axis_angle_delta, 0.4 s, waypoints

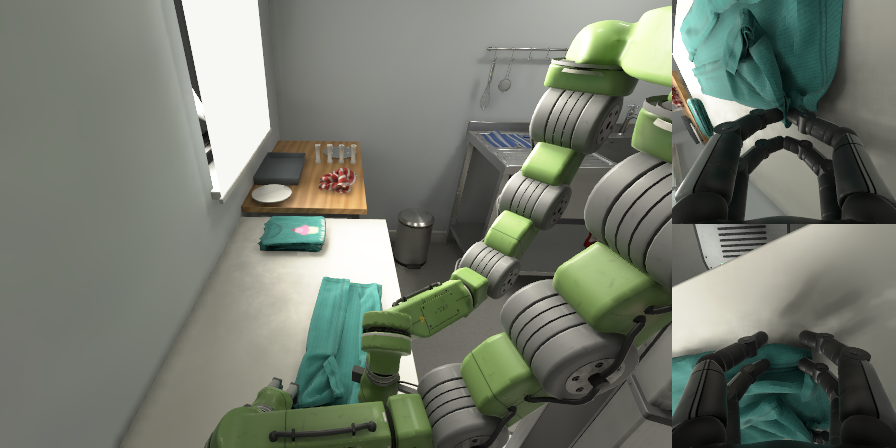R 341 188 27, 0 0 -100, 1 100 0, 34, tips 18 -25 147, 18 25 147, -18 25 147, -18 -25 147. L 528 227 33, 12 -66 -74, 1 75 -66, 0, tips 19 9 144, 18 -7 143, -18 -5 142, -18 5 142. Base. Camera 306 552 711, 27 -80 -53, -94 -33 1

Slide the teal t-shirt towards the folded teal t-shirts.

right position: 0.1 0.2 -1.0; rotation: 0.78 -0.56 0.29 0.2; gripper: 3.4; thumb: 0.0 -0.1 0.0; index: 0.0 0.0 0.0; middle: 0.0 0.0 0.0; ring: 0.0 0.0 0.0
left rotation: 1.00 0.00 -0.03 0.9; gripper: 0.0; thumb: 0.0 -2.4 -1.4; index: 0.0 3.1 -2.0; middle: 0.0 3.0 -2.0; ring: 0.0 -3.0 -2.0
base: 0.0 0.0 0.0
